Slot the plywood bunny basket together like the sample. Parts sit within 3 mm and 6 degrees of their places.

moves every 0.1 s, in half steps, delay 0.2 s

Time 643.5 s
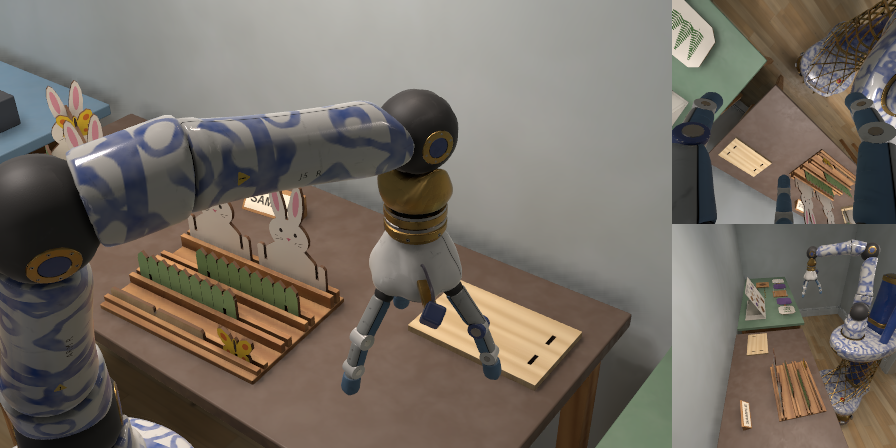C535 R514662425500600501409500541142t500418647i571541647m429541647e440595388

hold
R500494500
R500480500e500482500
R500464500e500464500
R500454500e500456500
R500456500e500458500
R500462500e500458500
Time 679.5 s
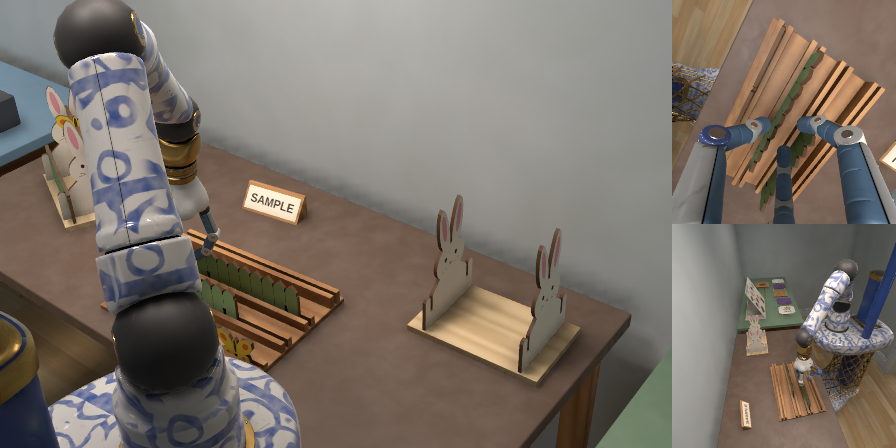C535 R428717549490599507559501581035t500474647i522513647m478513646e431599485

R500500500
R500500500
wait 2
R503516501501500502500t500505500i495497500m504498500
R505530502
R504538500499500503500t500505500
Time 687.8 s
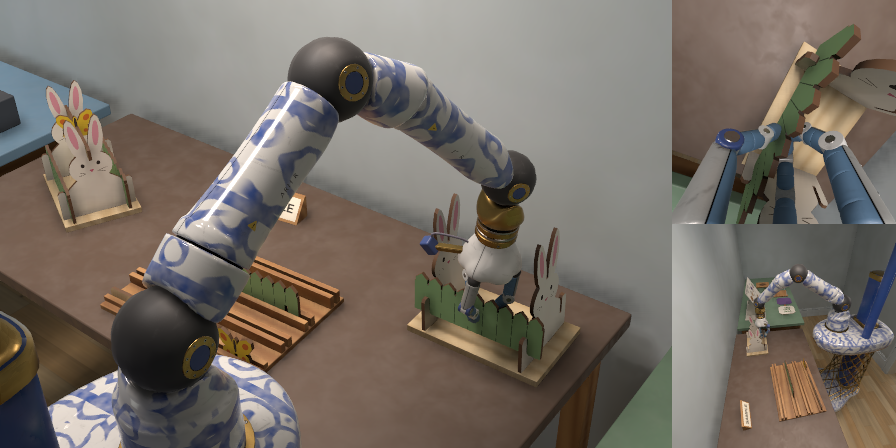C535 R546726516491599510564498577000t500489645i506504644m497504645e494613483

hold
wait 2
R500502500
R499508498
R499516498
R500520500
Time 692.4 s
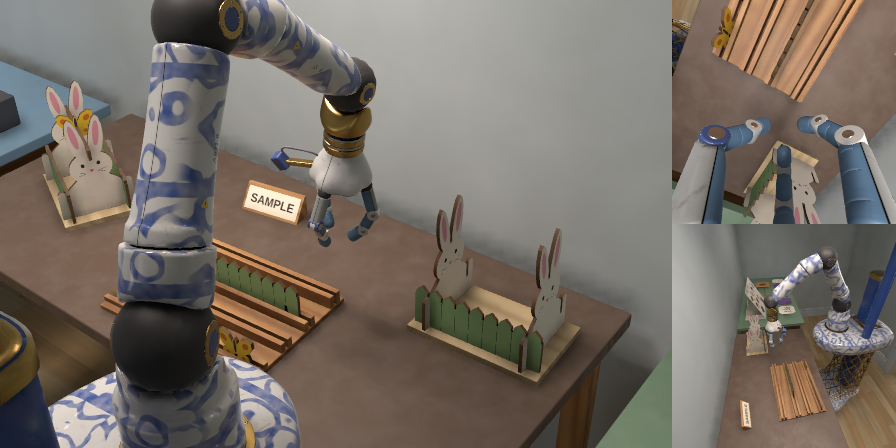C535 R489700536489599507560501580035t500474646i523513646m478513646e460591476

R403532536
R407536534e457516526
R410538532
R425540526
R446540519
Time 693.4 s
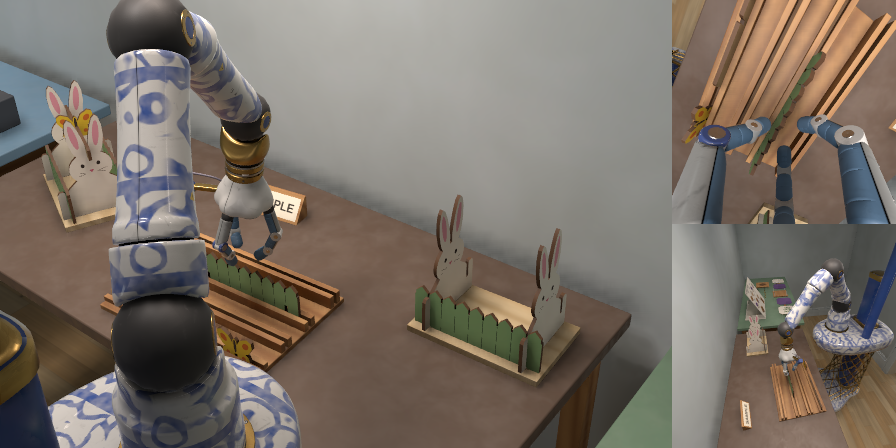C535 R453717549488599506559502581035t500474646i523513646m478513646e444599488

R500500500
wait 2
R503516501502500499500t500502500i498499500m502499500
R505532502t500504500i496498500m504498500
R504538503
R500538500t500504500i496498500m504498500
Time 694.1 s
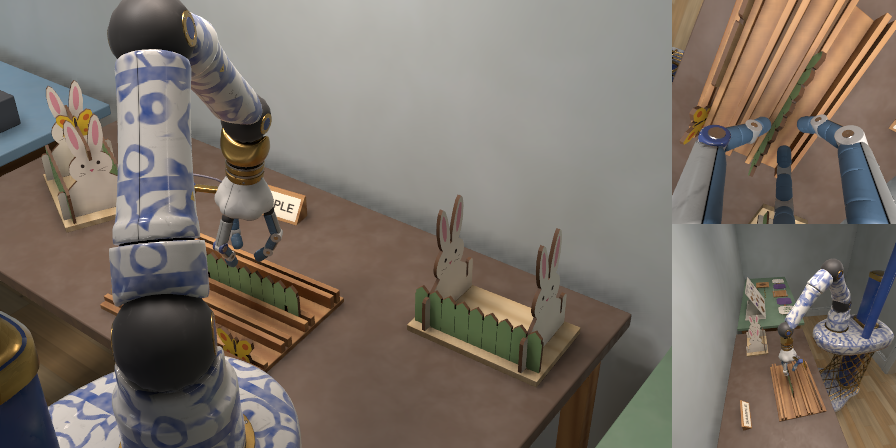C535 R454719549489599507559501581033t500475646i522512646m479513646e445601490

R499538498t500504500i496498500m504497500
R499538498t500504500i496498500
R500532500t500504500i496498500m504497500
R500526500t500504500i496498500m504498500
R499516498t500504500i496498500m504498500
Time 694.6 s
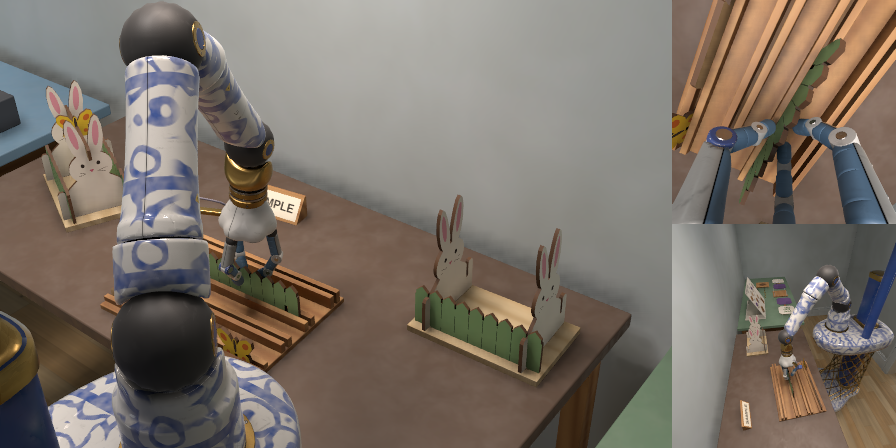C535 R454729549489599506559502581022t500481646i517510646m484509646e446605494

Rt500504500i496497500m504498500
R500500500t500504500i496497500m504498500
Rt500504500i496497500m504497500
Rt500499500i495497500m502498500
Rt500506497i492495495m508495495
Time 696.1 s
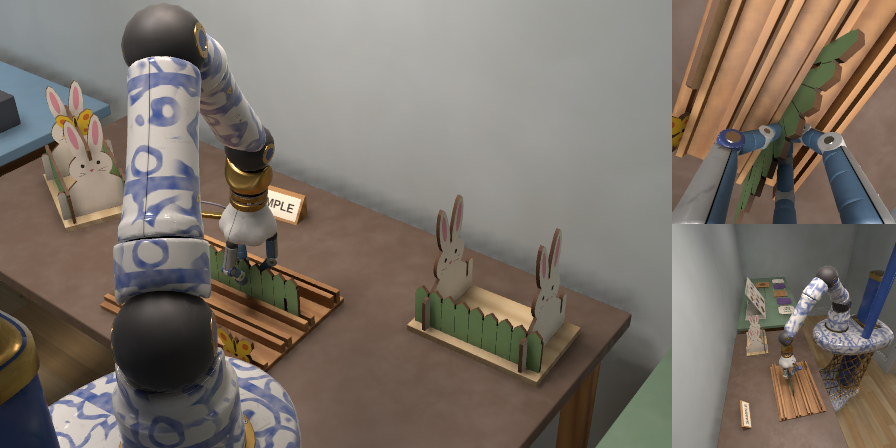C535 R454726549489599507559501581000t500489645i505505644m495505644e446602491

R515392498
R524394498
R536398498498502501500
R557418496
R577440494
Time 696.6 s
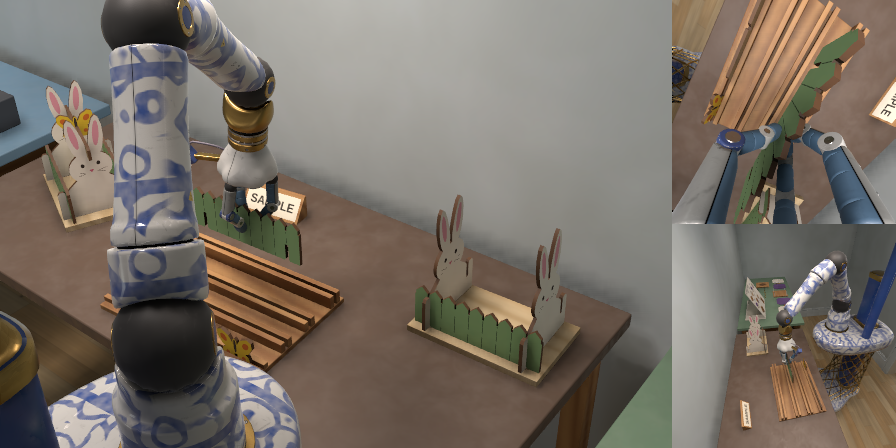C535 R458697549488599507559501581000t500489645i505505644m495505644e447591477

R592460492e523500496
R602470489499502498500
R604476490
R606476489
R608476488
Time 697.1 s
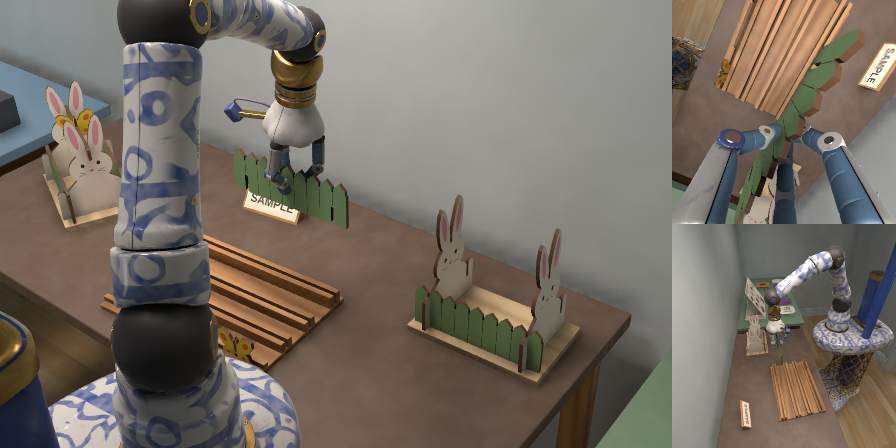C535 R481683546489599507560502580000t500489645i505505644m495505644e454591476

R608476488
R606474489
R606474489500502500500
R606474489
R606476489
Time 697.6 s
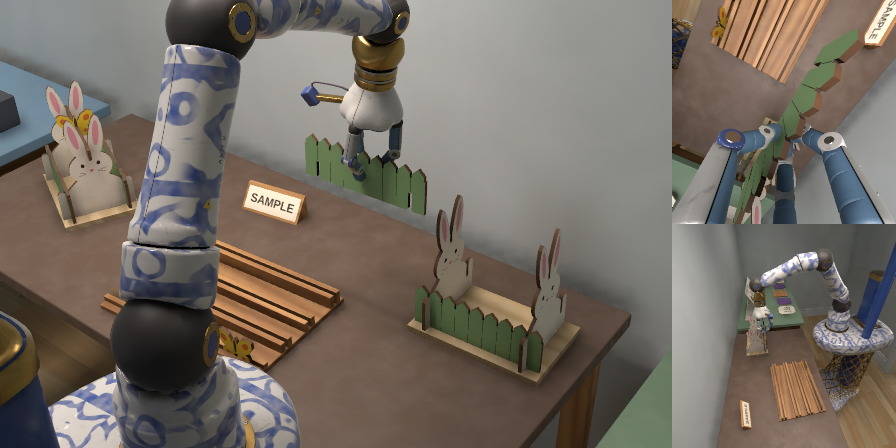C535 R507678544489599506560502580000t500489645i505505644m495505644e464594479

R606476489
R606476489499502498500
R607476491
R604478490
R591494490
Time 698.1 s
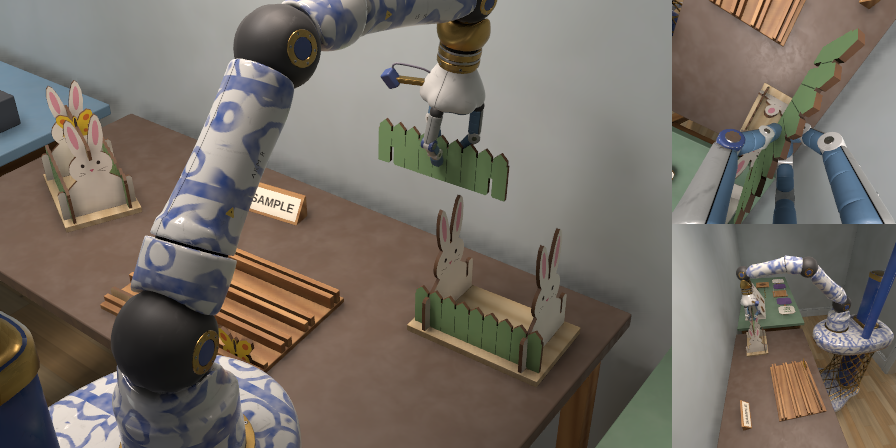C535 R535671541489599506561502579000t500489645i505505644m495505644e482605483

R574518493502502499500
R555556497
R541586495
R526602497
R518606499
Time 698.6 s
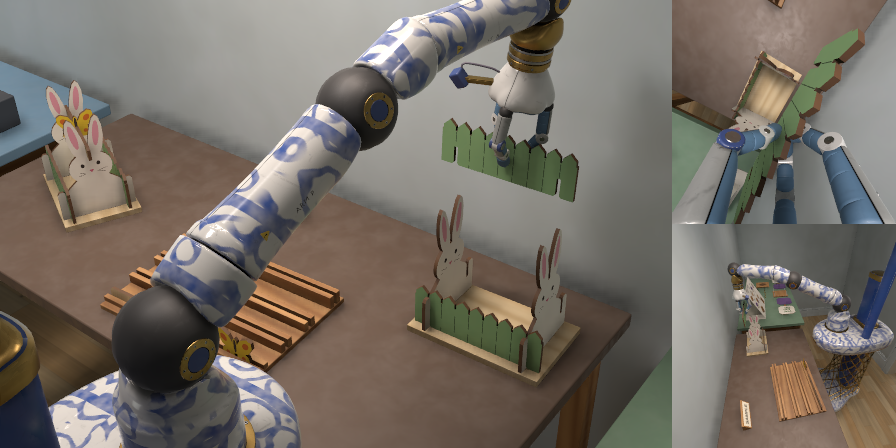C535 R559676538489599506562502579000t500489645i505505644m495505644e503627484

R510608501
R506604499
R502586499e497522515
R500562500
R500538500
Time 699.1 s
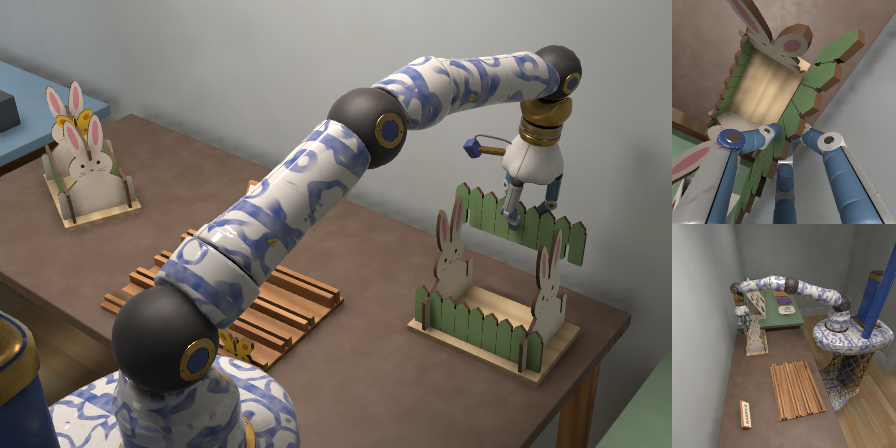C535 R562705538489599506562502578000t500489645i505505644m495505644e504633487

R500516500
R500506500
hold
hold
hold
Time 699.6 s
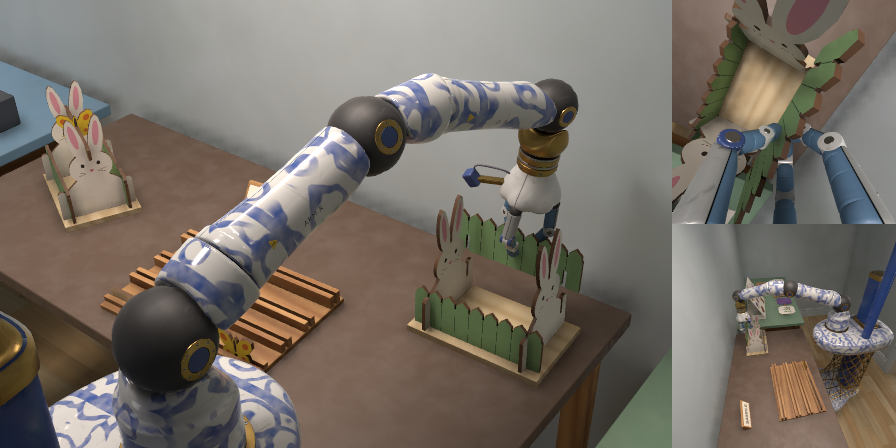C535 R563712538490599506562502578000t500489645i505505644m495505644e503635488

hold
R499502498502498499500
R498504497503498498500
R500506496
R501506497501500497500
R500510500
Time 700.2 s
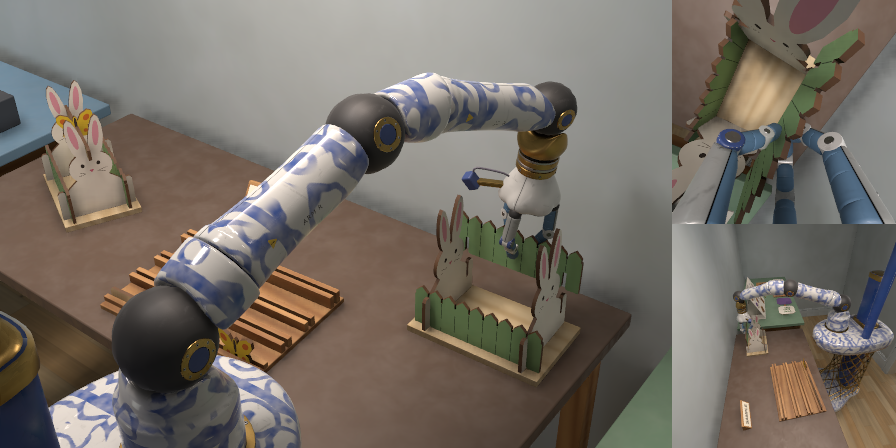C535 R562713538490599507561500579000t500489645i505505644m495505644e503633488

R498510501502500499500
R497510499
R499506498
R500502500
R500502500
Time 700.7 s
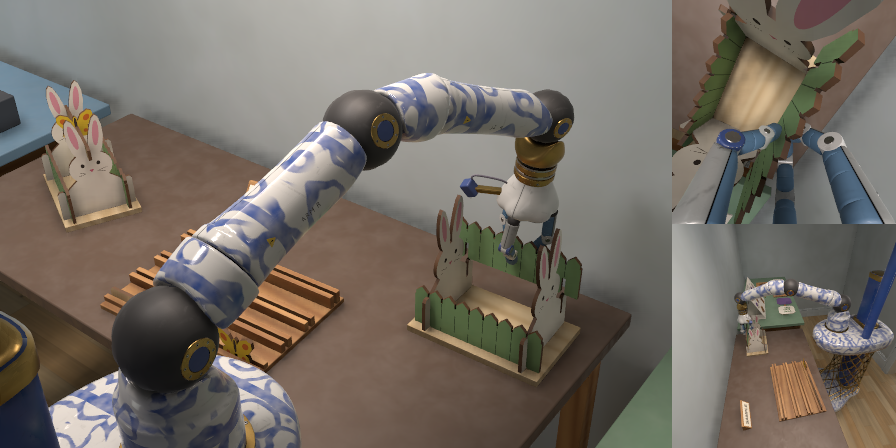C535 R562715537491599509561499579000t500489645i505505644m495505644e502632488

hold
hold
hold
R500506500
R498516501
R498522501
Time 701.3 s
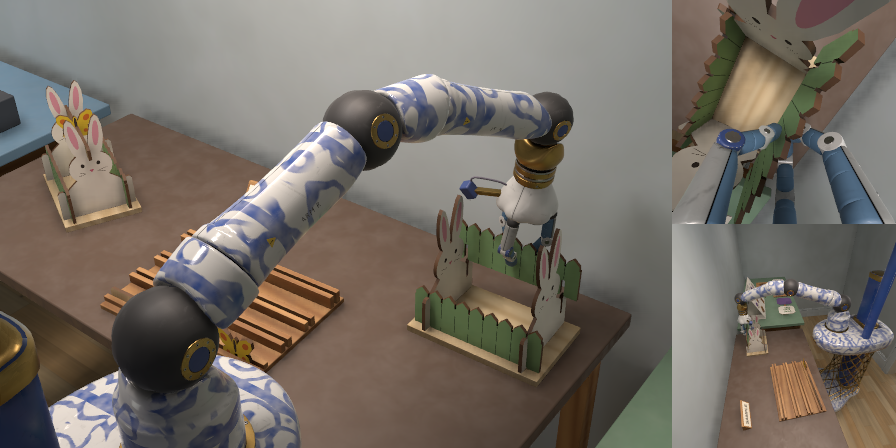C535 R562716538491599509561499579000t500489645i505505644m495505644e502633488

R500524500
R500526500
R500530500
R500532500
R500528500
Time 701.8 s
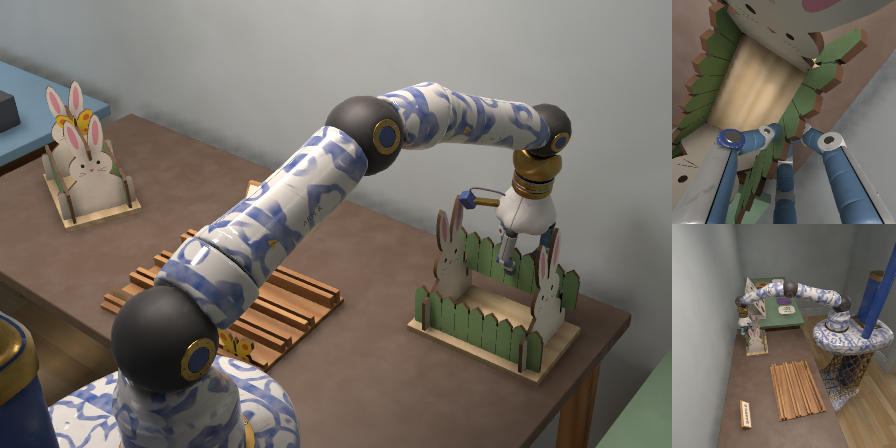C535 R562722538491599509561499579000t500489645i505505644m495505644e503636489

R500518500
hold
hold
hold
hold
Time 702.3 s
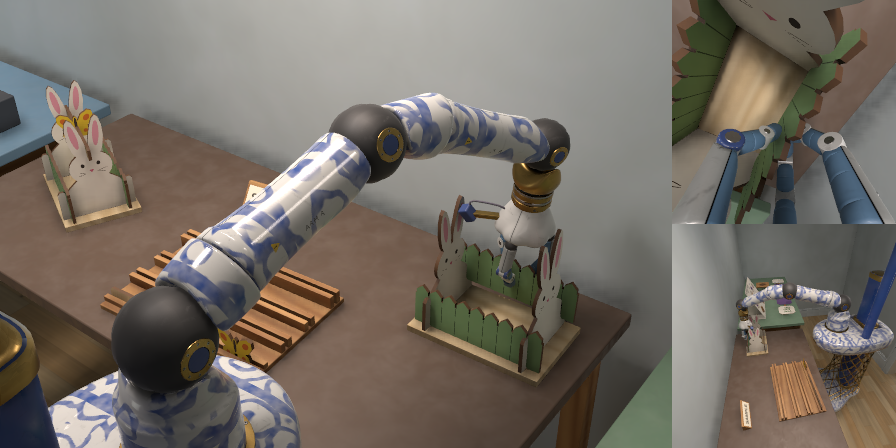C535 R562726538491599509561498579000t500489645i505505644m495505644e504638489

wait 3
R500504500
hold
hold
R500504500
R500506500
R500508500
R500508500
Rm532479467
hold
R498508501
hold
hold
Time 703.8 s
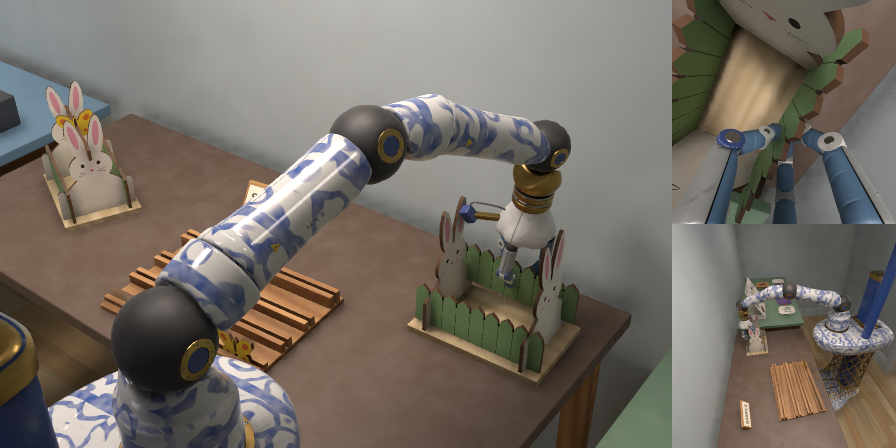C535 R562727537491599509561498579000t500490645i505505644m495505644e504638489

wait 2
R498502501t500516491i482488486m518488486
Rt500500501i499500500m501500500
Rt500499500i501500500m499500500
R497500502t500499500i501500500m499500500
R497486504t500499499i501500499m499500499
R498464501t500498499i502500499m499500499
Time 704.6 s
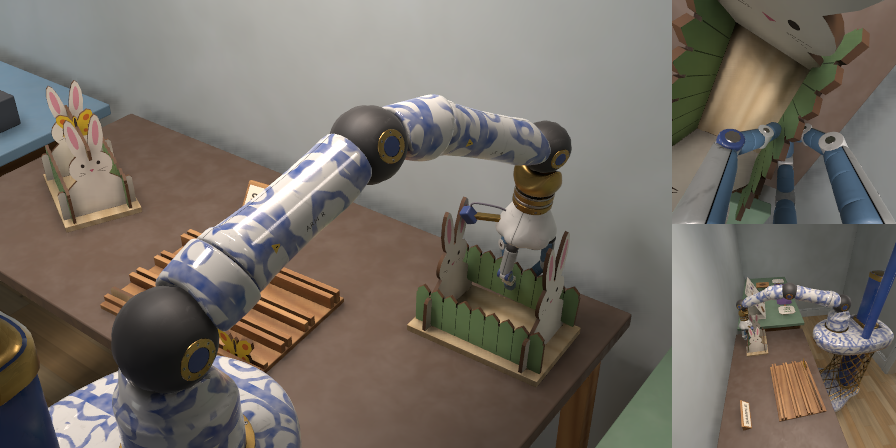C535 R562727537491599509561499579005t500487646i507507645m493507645e504638489

R500436500t500490499i510504500m491504500
R504418503t500488500i511505501m489505501
R515422515t500493501i510504502m489504502
R527440524m494502502
R525472525498504501500t500501501i503501501
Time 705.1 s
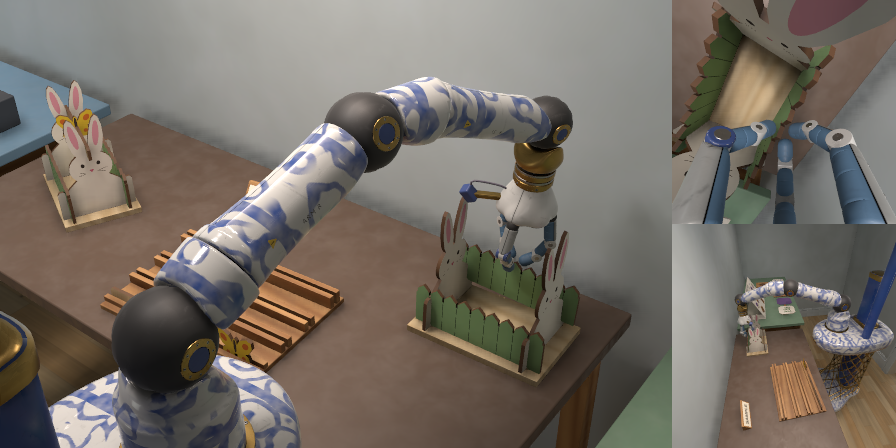C535 R562715538492599509561498579020t500478645i514509645m487509645e503633488

R516498516498510501500
R507506508499522498500
R504504503498532497500
R500500500498536497500
R498502501496538497500
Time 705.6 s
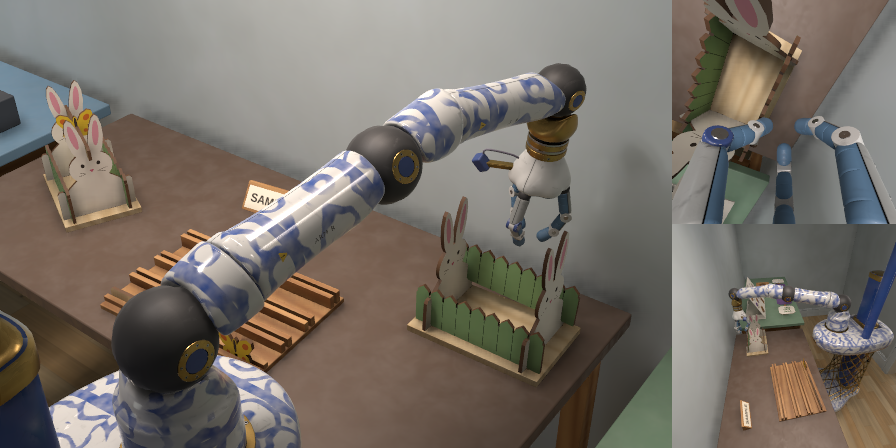C535 R567708543493599508570499571029t500477646i519512646m481511647e507642488

R498498501496538497500
R500500500496536497500
R500500500496536497500
R500500500497536499500
R500498500497536499500
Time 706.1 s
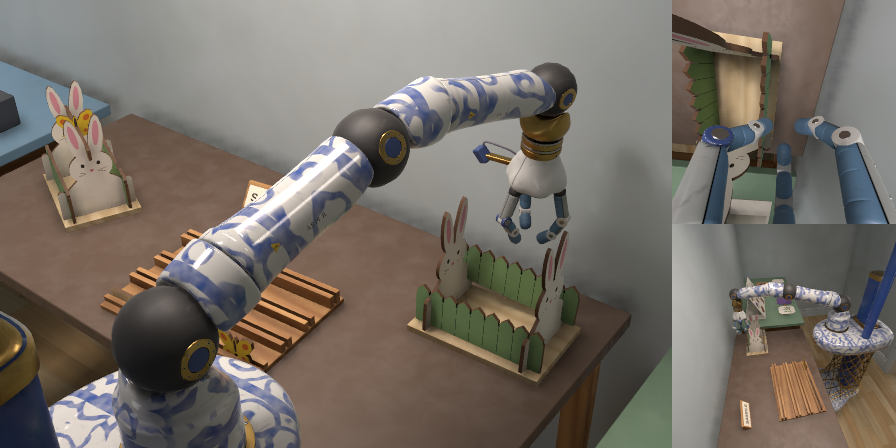C535 R567708543498600507590499543029t500477646i519512646m481511647e504639489

R500498500495538498500
R498500501495538498500
R500500500496536500500
R500500500496536500500
R502502499496534500500
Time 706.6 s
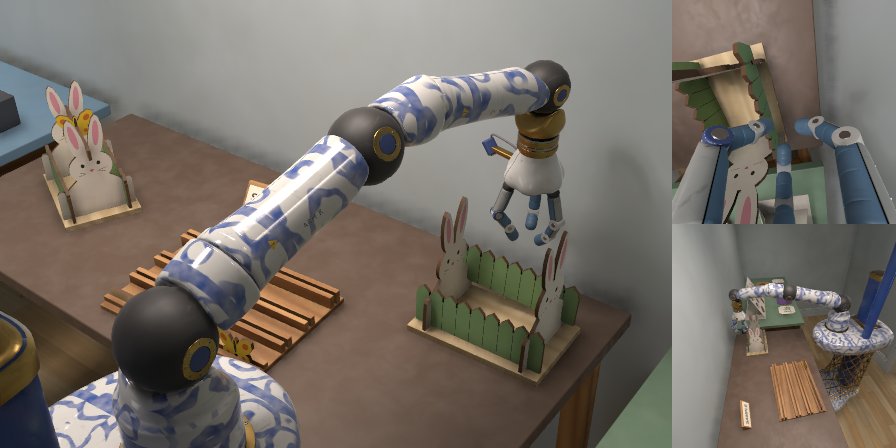C535 R567708543500600503600499510029t500477646i519512646m481511647e503640491

R501508502497526499500
R502516503500514500500
R502516503500506500500
R501512502
R500508500
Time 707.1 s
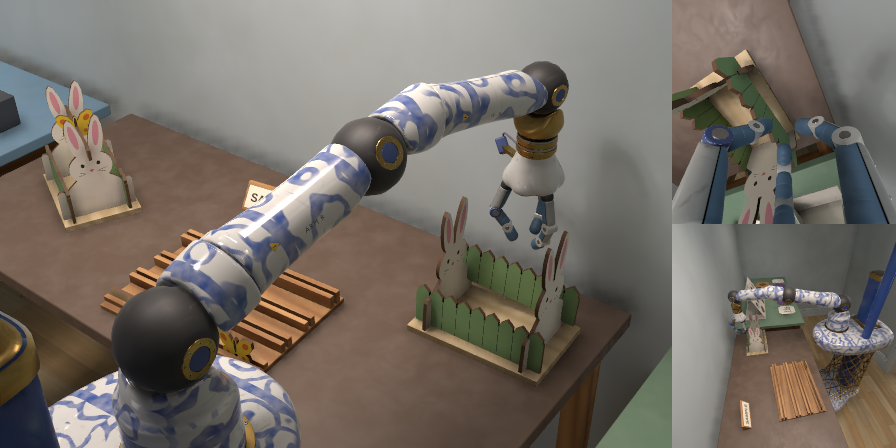C535 R568710543500600501599500487029t500477646i519512646m481511647e504645491

hold
hold
hold
Rt500494500i506503500m494503500
Rt500489500i510506500m490506500
Rt500484500i514508500m486508500
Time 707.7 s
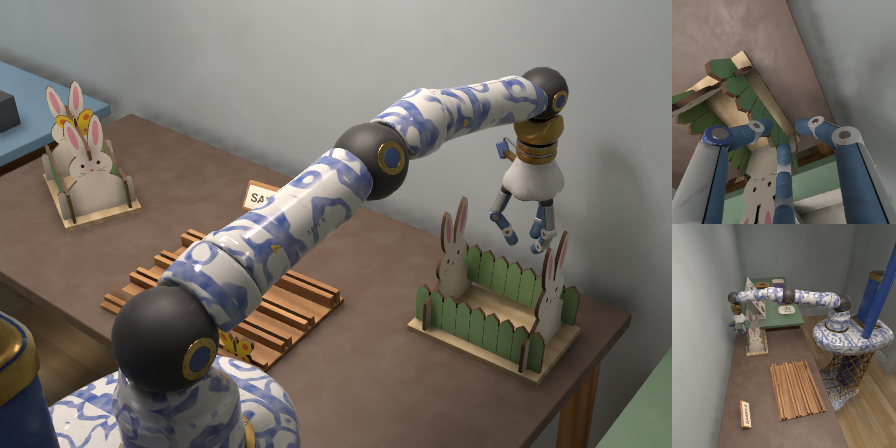C535 R568712543500600501599500486030t500477646i520512646m480511647e505645491

Rt500483500i516509500m484509500
Rt500482500i517509500m483509500
Rt500482500i517509500m483510500
Rt500482500i517510500m483510500
Rt500482500i516510500m484510500
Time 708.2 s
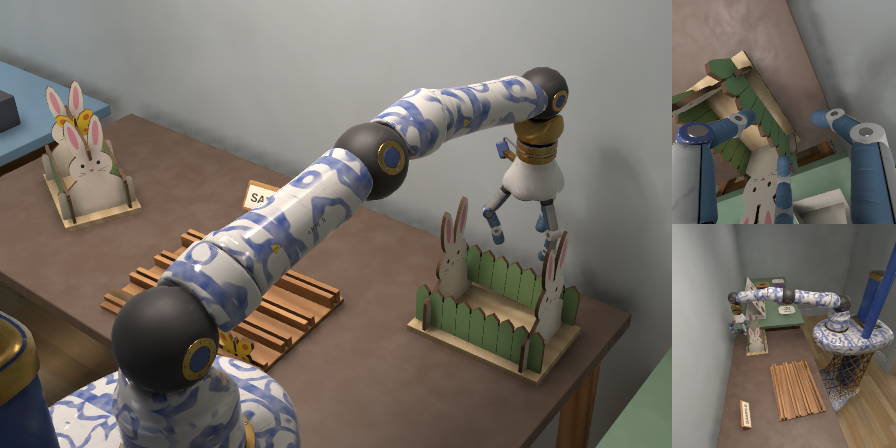C535 R568712543500600501599500486077t500453647i540523647m460523647e504645491

Rt500485500i514508500m487508500
hold
Ri504502500
hold
hold
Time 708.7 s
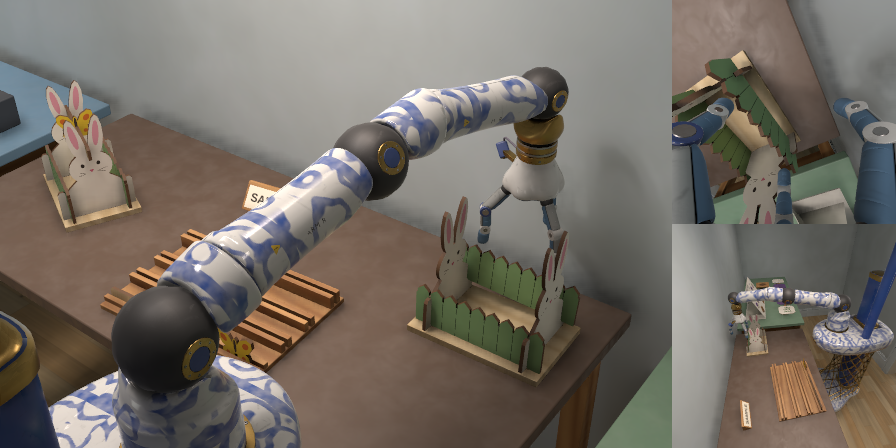C535 R568712543500600501599500486123t500430647i561535647m440535647e504645491

hold
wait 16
R500506500
R500514500
R500516500
R500514500
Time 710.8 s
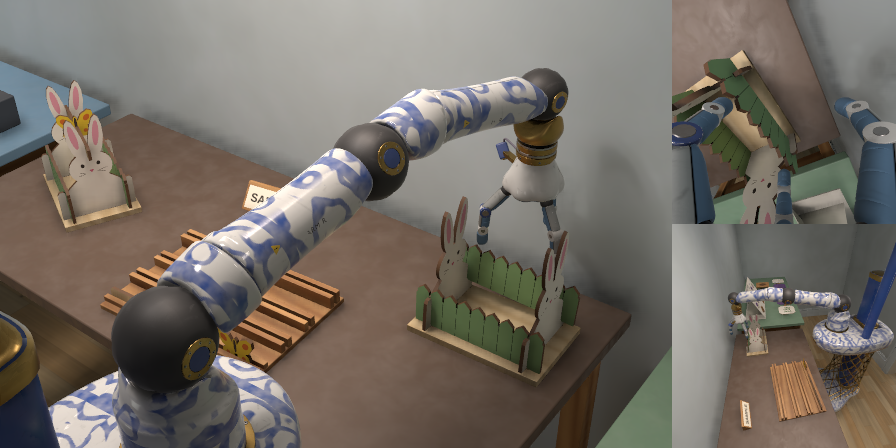C535 R568713543500600501599500486124t500429647i561535647m440535647e505646491

R500512500
R500508500
R498506501
R499508503
R497510504
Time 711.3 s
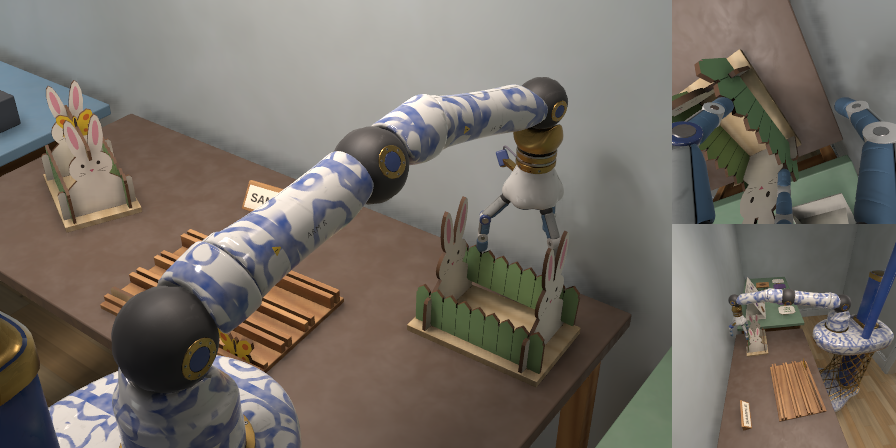C535 R568716543500600501599500487124t500430647i561535647m440535647e505647491

hold
R500502500
hold
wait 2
Rt500499499
hold
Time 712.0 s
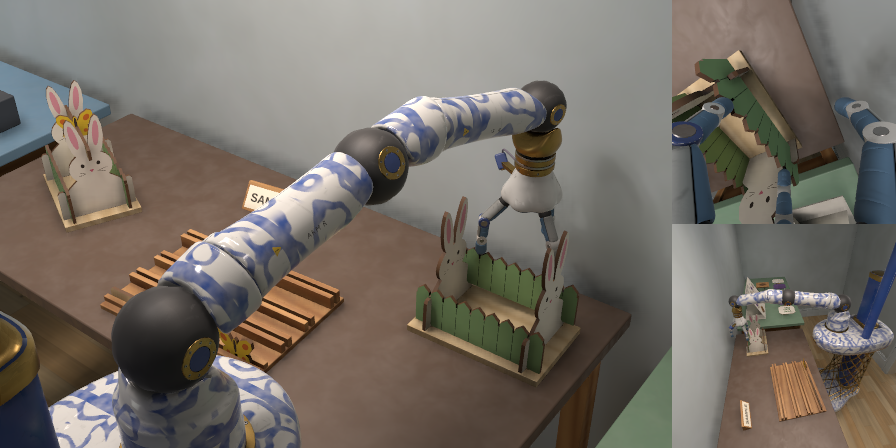C535 R567717543500600501599500487124t500429646i561535647m440535647e504647492

hold
R498502501m499500499
R498504501
R498506501
R498506501
Rt500500501
R501504502m499501500
R501504502
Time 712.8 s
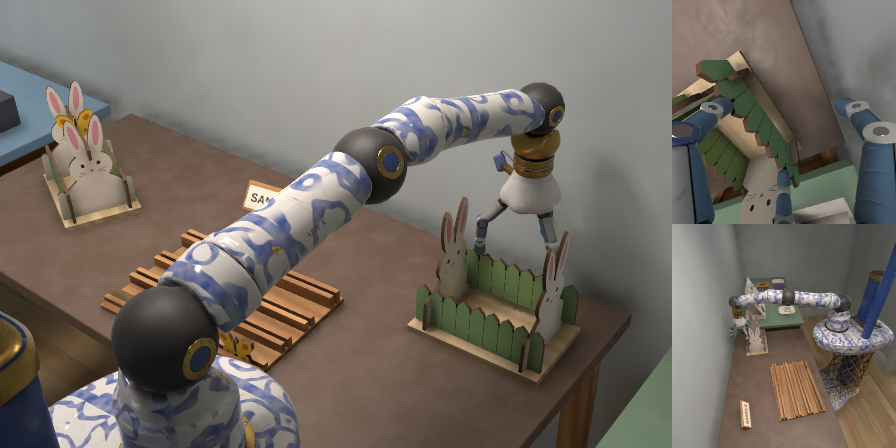C535 R567718544500600501599500487124t500430646i561535647m439535646e504647492

hold
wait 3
R500504500
R500506500t500499499
R499506503
R499508503
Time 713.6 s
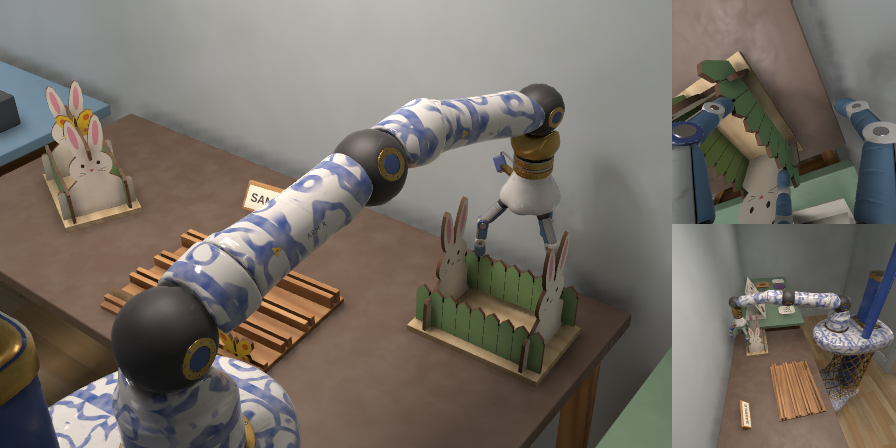C535 R567718544500600501599500487124t500430647i561535647m439535646e504648492

Rt500498500
R501506502
hold
Rt500497500
Rm500502501
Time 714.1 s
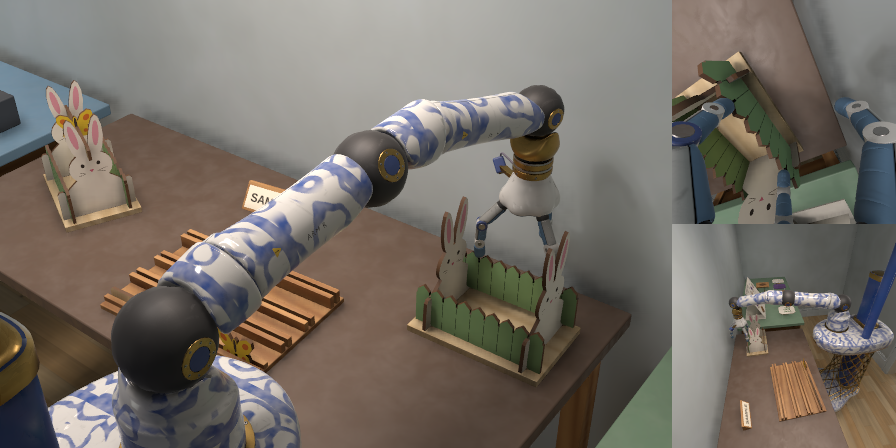C535 R567719544500600501599500487124t500431646i561535647m439535646e504648492

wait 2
R501508502t500496500m500502500
Rt500496499
R501510502
Rt500496499m499502499
Rt500495499
Rm499503499
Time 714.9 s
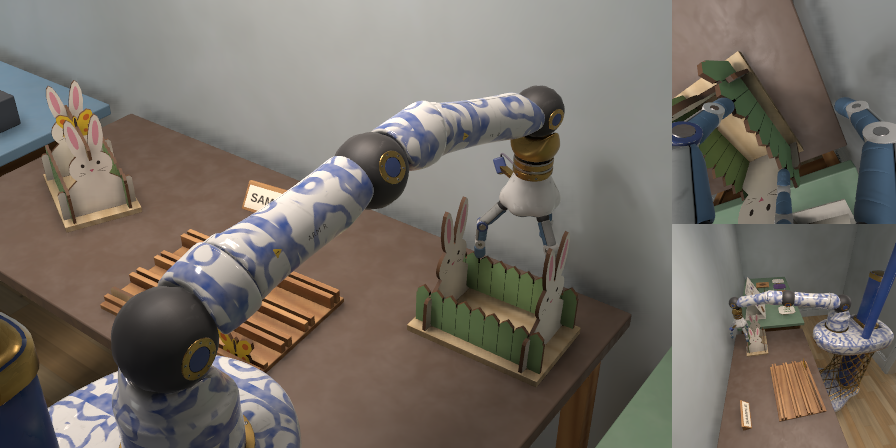C535 R567719544500600501599500486124t500430647i561535647m439535647e505649492

hold
R499508503m499503499
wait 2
Rt500494500
hold
Rm498503500
Rt500494499
hold
Rt500493498
Rm498504499
R499510503
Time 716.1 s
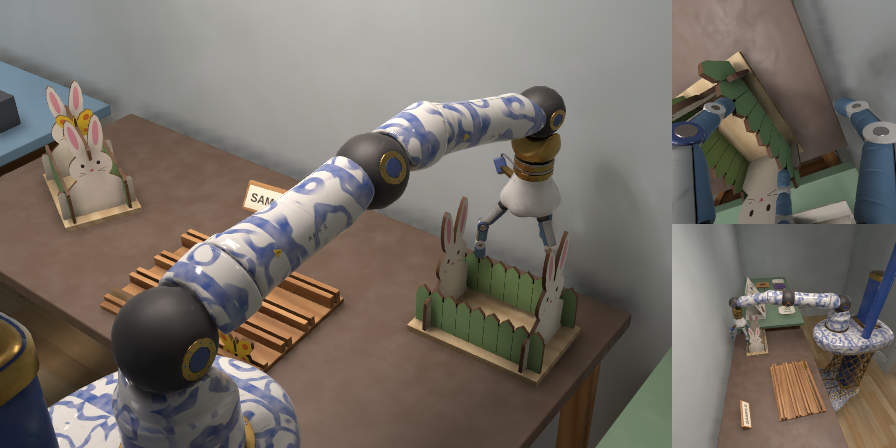C535 R567719544499600501599501486124t500430647i561535647m439535647e505649492

hold
Rt500492498
hold
hold
Rm497504499
hold
hold
Rt500492498
Rt500491498
Rm497505499
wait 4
R499510503
Rt500490499m496505500
hold
Rm496505499
Rt500491498
Rt500500499i496498501m501501500
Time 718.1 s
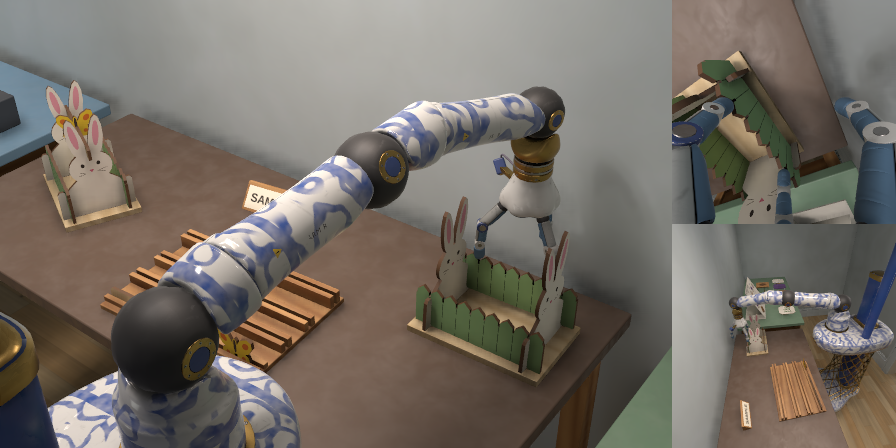C535 R567720544500600501599501486124t500429647i561535647m439535647e505649492

Rt500506500i491495501m507497501
Rt500511501i486492502m513493502
Rt500508501i491495501m510494501
Rt500504500i498499500m506496500
Rt500501500i503502499m504496500
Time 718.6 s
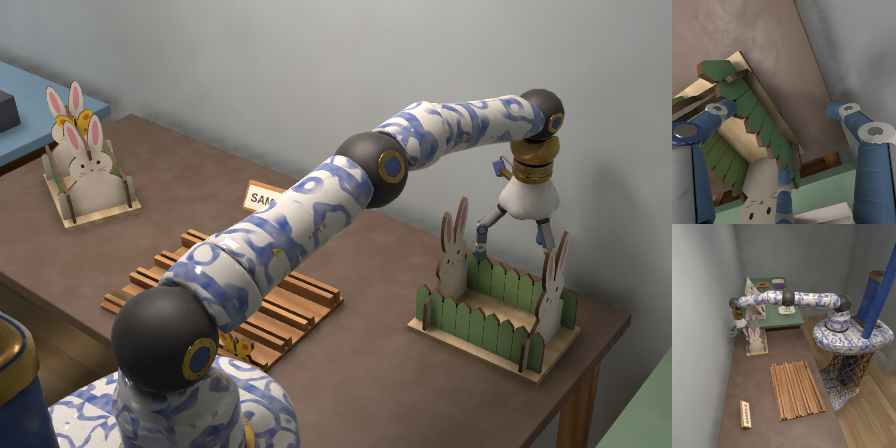C535 R567720544500600501599501487112t500434647i551529648m442534648e504649492

Ri505503499m502497500
Rt500499500i505503499m500498500
R501504502t500499500i505503499
R501506502t500498500m500499501
hold
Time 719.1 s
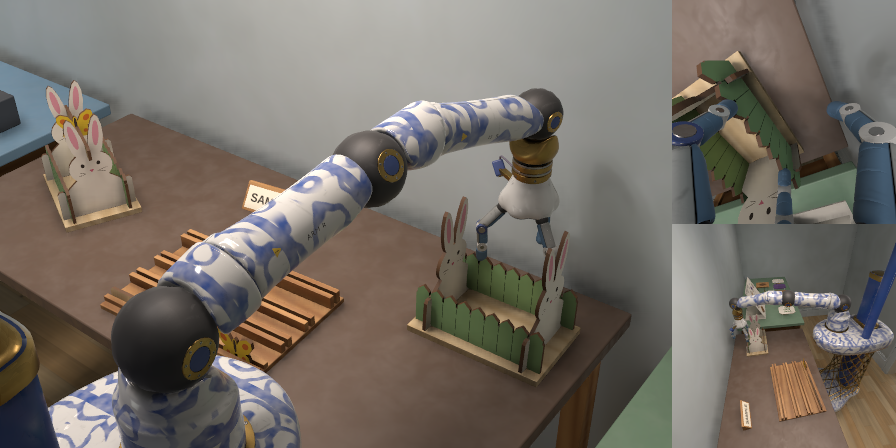C535 R567720544500600501599500487115t500434647i555532647m441534647e504648492

Rt500498500i502501500
R500506504
R500508504m499500500
hold
hold
hold
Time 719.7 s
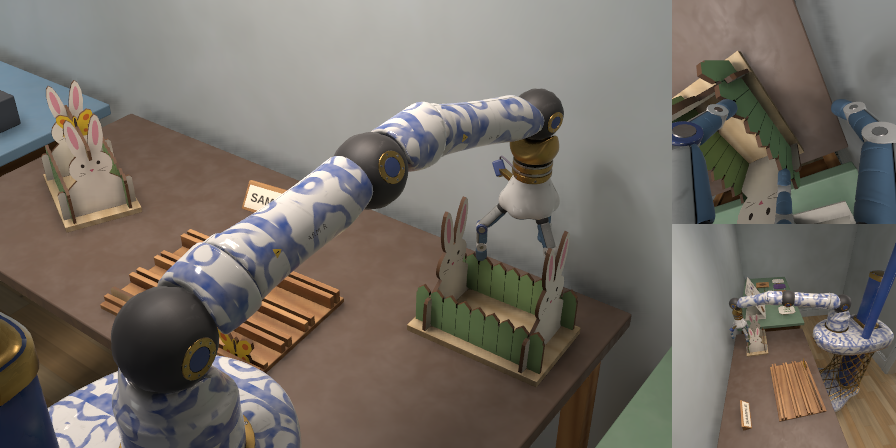C535 R567720544500600501599500487118t500434647i558533647m441535647e504649492

hold
hold
hold
Rt500497500
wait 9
R499490503
R499472503
R501454502t500498500i502501500
R502450499t500498500i503502500m499501500
R502468499
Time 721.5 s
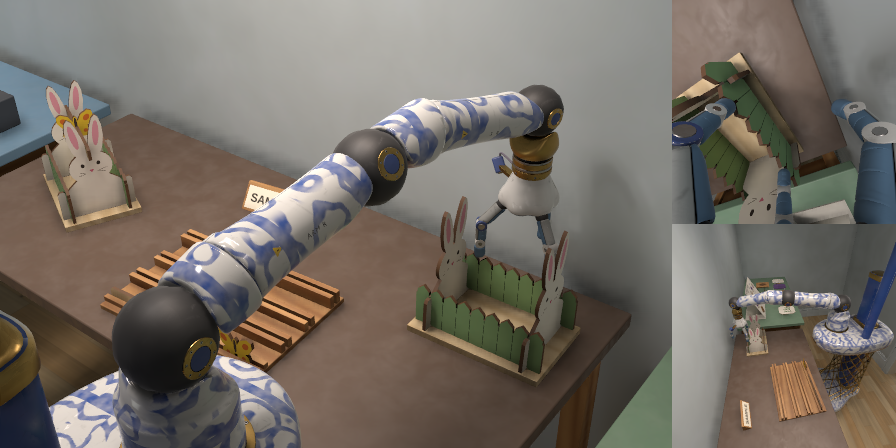C535 R566717544500600501599500487120t500431647i558533647m440535647e504646492

hold
R500500500
hold
hold
Rt500514500i490494500m510494500
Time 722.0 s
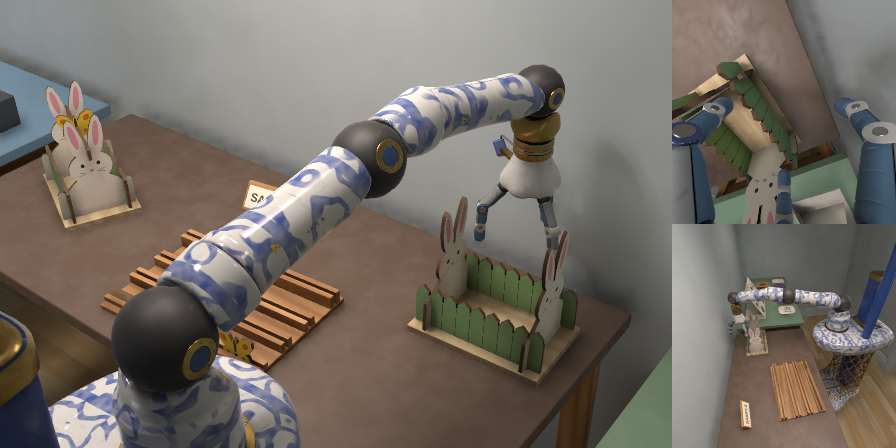C535 R567711544500600501599500487124t500430647i561535647m439535647e504645491

Rt500533502i478487502m522487502
Rt500532501i478487501m522487501
Rt500527498i479488499m521487499
Ri482490498m518490498
hold
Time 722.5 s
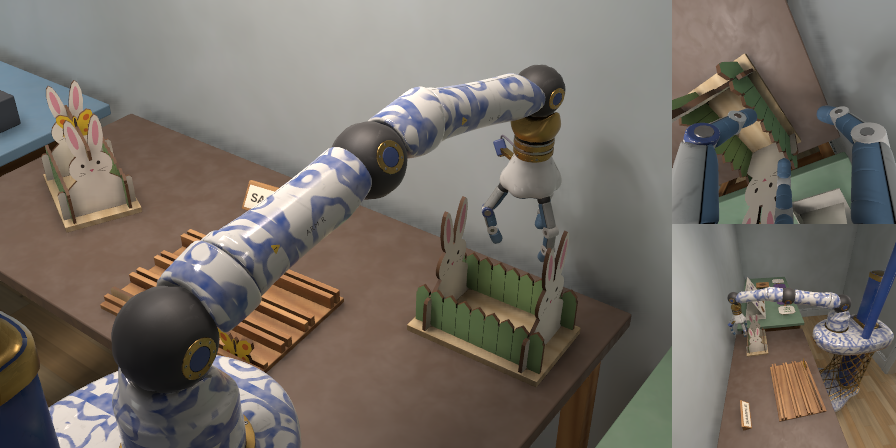C535 R567711544500600501599500486073t500460649i541524649m459524649e504645491

Rt500501500i493496499m507496499
hold
hold
R498498497502490499500t500503500i498499500m502499500
R497496495503478501500t500504499i496497499m504497499
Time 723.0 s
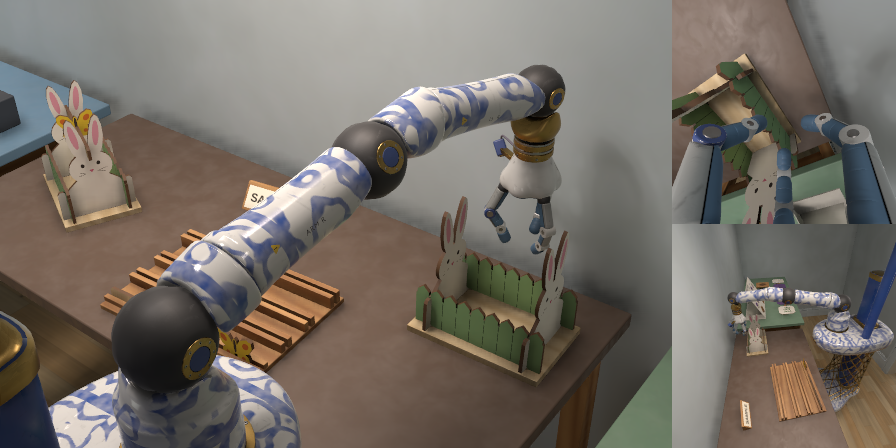C535 R567711544500600501599500487045t500469647i526515647m474515647e504645491

R496496497503470501500t500515495i482490493m518490493
R499500498504466500500t500502500i498498500m502499500
R499500498505464502500t500509497i489494495m511494495
R499498498505462502500t500495502i507504503m493504503
R502500499505462502500t500496502
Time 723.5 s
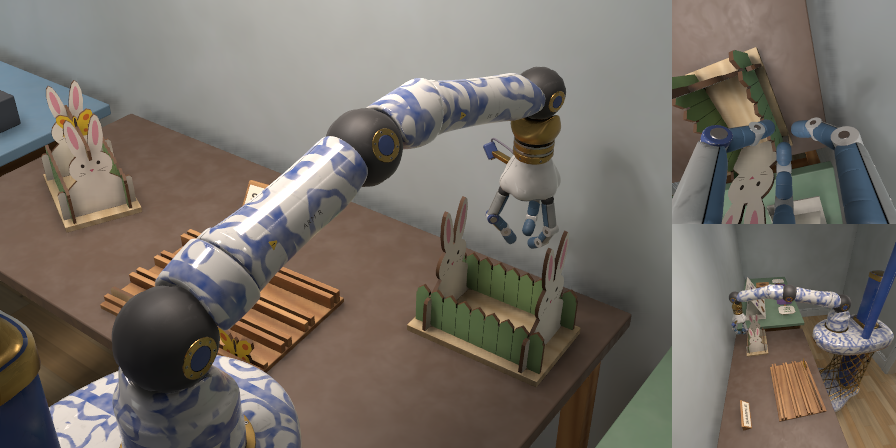C535 R566711544500600504599500510025t500478645i517510644m483510644e503640491

R500500500504464503500
R500498500504464503500
R502500499504464503500
R500500500505464502500
R500500500504464503500
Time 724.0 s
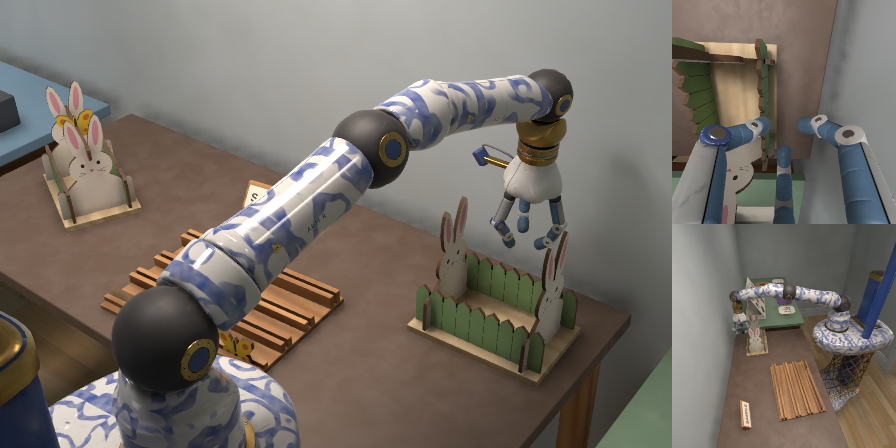C535 R566711544496600508589500546035t500474647i522513646m478513646e505640489

R500498500504464503500
R502500499505464504500
R500500500503464505500
R501500497502468503500
R492496486501480502500
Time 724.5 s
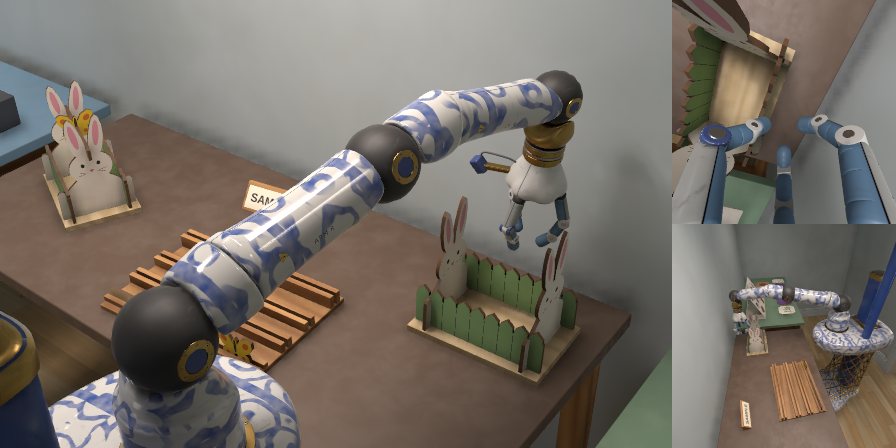C535 R566710544490599509568500573035t500474647i522513646m478513646e509647487

R483490473501492502500
R478498469
R482518476
R489524485
R497516495
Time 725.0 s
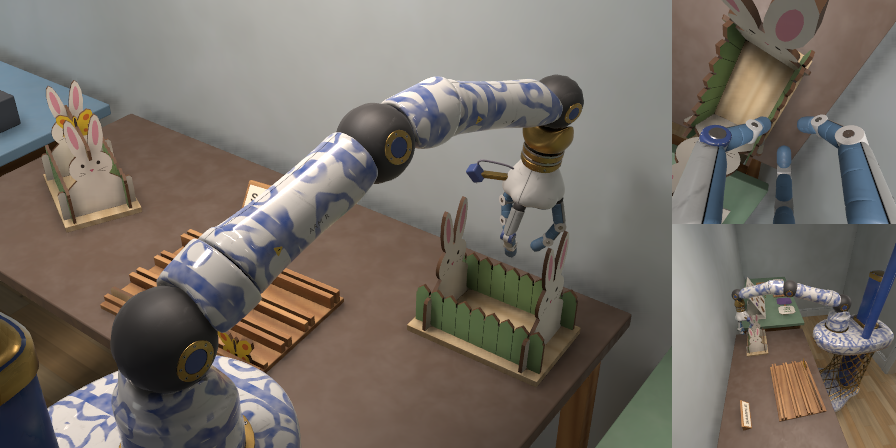C535 R563712538488599509561500579035t500474647i522513646m478513646e505634486

R500508500
R500504500
hold
R500500500
hold
hold
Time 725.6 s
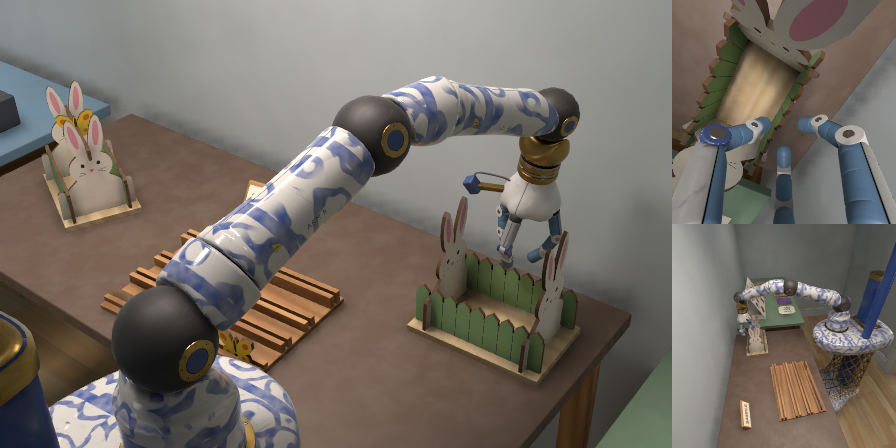C535 R562714537488599508561500579035t500474647i522513646m478513646e505634486

R500514500t500501500
R503530501t500505500i497498501m503498501
R503540501
R500540500t500505500i496498500m504498500
R498538501t500505500i495497500m505497500
R497538499t500505500i495497500m505497500
